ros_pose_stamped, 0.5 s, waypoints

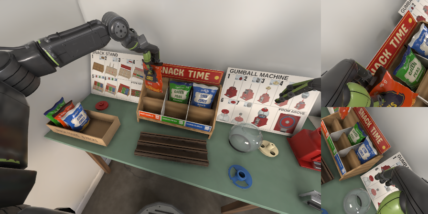R 378 -323 337, 0 1 -100, 89 46 0, 96, tips 15 -12 123, 21 106 124, 4 106 125, -13 107 122, -28 104 102. L 610 126 306, 11 -8 -99, -80 58 -13, 5, tips 17 -35 126, 21 -56 125, 4 -54 124, -12 -58 122, -27 -62 109. Base. Head 9 45. Camera 103 11 581, 70 11 -71, 16 -99 0
right_pose: {position: {x: 0.3778, y: -0.3230, z: 0.3368}, orientation: {x: -0.522, y: -0.853, z: -0.005, w: 0.005}}
right_gripper: {position: 0.0960}
right_thumb: {thumb_x: 0.0149, thumb_y: -0.0120, thumb_z: 0.1231}
right_index: {index_x: 0.0211, index_y: 0.1056, index_z: 0.1242}
right_middle: {middle_x: 0.0040, middle_y: 0.1063, middle_z: 0.1253}
right_ring: {ring_x: -0.0125, ring_y: 0.1067, ring_z: 0.1216}
right_little: {little_x: -0.0281, little_y: 0.1044, little_z: 0.1022}
left_pose: {position: {x: 0.6104, y: 0.1265, z: 0.3060}, orientation: {x: -0.453, y: 0.889, z: -0.060, w: 0.029}}
left_gripper: {position: 0.0053}
left_thumb: {thumb_x: 0.0170, thumb_y: -0.0346, thumb_z: 0.1259}
left_index: {index_x: 0.0208, index_y: -0.0555, index_z: 0.1253}
left_middle: {middle_x: 0.0039, middle_y: -0.0544, middle_z: 0.1244}
left_ring: {ring_x: -0.0124, ring_y: -0.0579, ring_z: 0.1216}
left_little: {little_x: -0.0275, little_y: -0.0623, little_z: 0.1092}
base: {forward: 0.0000, left: 0.0000, turn_left: 0.000}
head: {pan: 0.158, tilt: 0.787}

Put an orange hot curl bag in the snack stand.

right_pose: {position: {x: 0.3776, y: -0.3232, z: 0.3368}, orientation: {x: -0.522, y: -0.853, z: -0.006, w: 0.005}}
left_pose: {position: {x: 0.6337, y: 0.1238, z: 0.3055}, orientation: {x: -0.403, y: 0.913, z: -0.061, w: 0.028}}
left_gripper: {position: 0.0000}
left_thumb: {thumb_x: 0.0168, thumb_y: -0.0407, thumb_z: 0.1243}
left_index: {index_x: 0.0207, index_y: -0.0522, index_z: 0.1242}
left_middle: {middle_x: 0.0037, middle_y: -0.0521, middle_z: 0.1242}
left_ring: {ring_x: -0.0124, ring_y: -0.0576, ring_z: 0.1215}
left_little: {little_x: -0.0274, little_y: -0.0628, little_z: 0.1091}
base: {forward: 0.0000, left: 0.0001, turn_left: 0.000}
